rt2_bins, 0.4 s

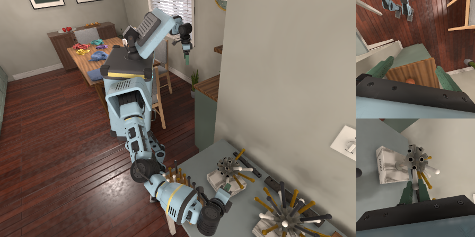R 415 -599 987, 56 73 -39, 36 21 91, 16. L 341 291 1216, 0 0 -100, 0 100 0, 110. Base. Camera 215 -1002 1742, 2 77 -64, 100 -7 -6

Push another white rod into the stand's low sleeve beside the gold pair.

0 131 138 126 126 127 128 254 128 128 128 128 128 128 0 128 128 128
